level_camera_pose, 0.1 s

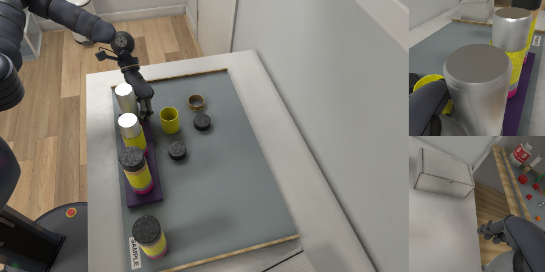R -158 519 -69, 0 100 0, 98 0 -22, 96, tips 15 -12 123, 21 106 124, 4 106 125, -13 107 122, -28 104 102. L -217 696 556, -30 85 -43, -84 -2 54, 53, tips 16 -12 125, 24 -80 125, 7 -81 125, -10 -43 56, -22 -42 51. Base. Camera 772, 2 83 56, 100 -2 0
R461630233500600500598500478096t500500500i500500500m500500500r500500500l500500500 L446674389470585457416498554053t500500500i500500500m500500500r500500500l500500500 B500500500

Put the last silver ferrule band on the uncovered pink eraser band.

L446674389470585457416497554040t500498500l501500500
